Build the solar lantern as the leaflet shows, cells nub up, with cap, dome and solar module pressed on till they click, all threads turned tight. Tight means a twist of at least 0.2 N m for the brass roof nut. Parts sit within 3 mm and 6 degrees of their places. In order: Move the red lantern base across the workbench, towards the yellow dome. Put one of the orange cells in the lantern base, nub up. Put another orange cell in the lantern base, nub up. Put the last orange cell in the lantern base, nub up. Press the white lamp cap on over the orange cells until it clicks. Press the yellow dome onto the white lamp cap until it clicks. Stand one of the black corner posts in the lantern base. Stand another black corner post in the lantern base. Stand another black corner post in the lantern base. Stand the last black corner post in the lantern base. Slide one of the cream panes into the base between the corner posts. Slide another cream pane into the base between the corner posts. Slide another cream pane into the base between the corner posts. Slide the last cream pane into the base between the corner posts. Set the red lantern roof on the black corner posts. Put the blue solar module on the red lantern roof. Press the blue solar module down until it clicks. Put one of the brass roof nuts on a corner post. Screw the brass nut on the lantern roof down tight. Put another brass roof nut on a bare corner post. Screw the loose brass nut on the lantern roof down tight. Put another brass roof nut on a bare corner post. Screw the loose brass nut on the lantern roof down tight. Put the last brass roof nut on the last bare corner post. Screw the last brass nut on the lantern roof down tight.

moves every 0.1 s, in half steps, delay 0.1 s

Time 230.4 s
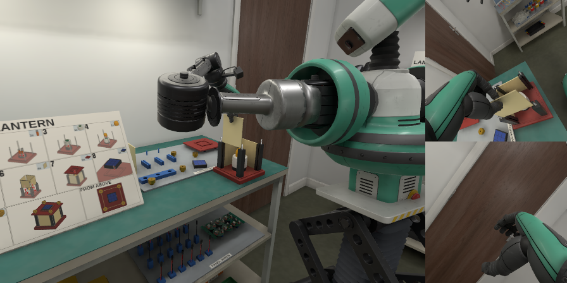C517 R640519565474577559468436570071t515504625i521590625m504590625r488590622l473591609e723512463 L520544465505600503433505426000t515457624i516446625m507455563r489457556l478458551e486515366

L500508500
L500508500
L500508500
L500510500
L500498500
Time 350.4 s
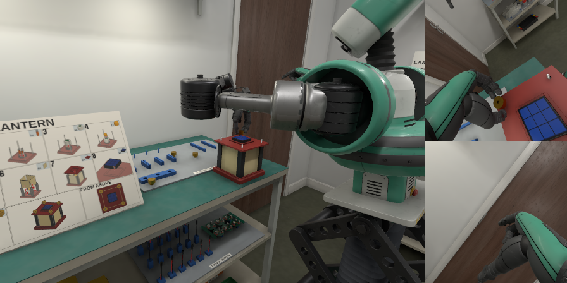C517 R598519568459576550452435559072t516488623i515606623m506544574r490540566l479539559e704511491 L532562493499600499439499421029t515475625i524432626m507431626r490459562l478460556e492515395

L502502499502408499500r500500502l500500502
L502500499500410500500r500500502
L502500499500406500500r500500502l500500501e504506514
L502500499498396501500r500500502
L500502500498388501500
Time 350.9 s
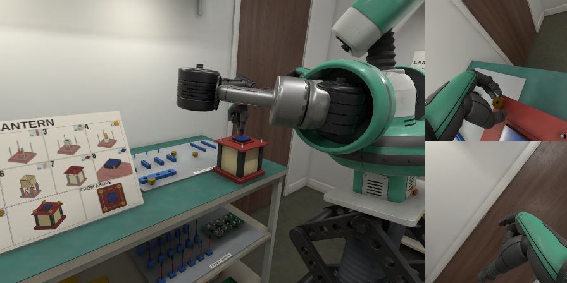C517 R598519568459576550452435559072t516488623i515606623m506544574r490540566l479539559e704511491 L532562493500600500511499401029t515475624i524432626m507431626r490460564l478460558e492511393

L499500503499386503500r500500501l501501501
L501500502499384503500t500496500i500505500m500505500
L500498500499384503500t500495500i500506500m500506500
L502500499497400502500t500495500i500506500m500506500e552488583
L502500499497444502500t500499500i500506500m500506500
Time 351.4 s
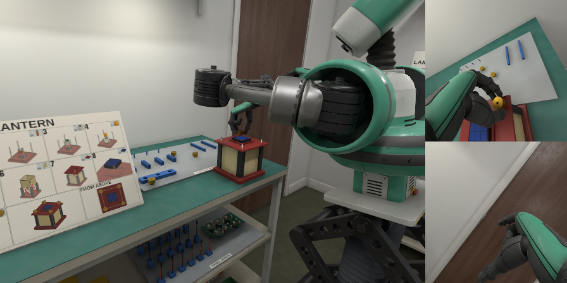C517 R598519568459576550452435559072t516488623i515606623m506544574r490540566l479539559e704511491 L532562494501600501590500457022t515472625i524436626m507435626r490460566l479461559e500512412

L501500497497498502500t500498499i499502499m499503498e505478504
L501500497498556501500t501492498i499503499m499505497r500500499l500500499e477482460
L501500497499596498500t501486496i499505498m499507496r500500497l500500497
L501498497500614500500t501485496i499506498m500507497
L499498498500616500500i499507498m500508497r500500497
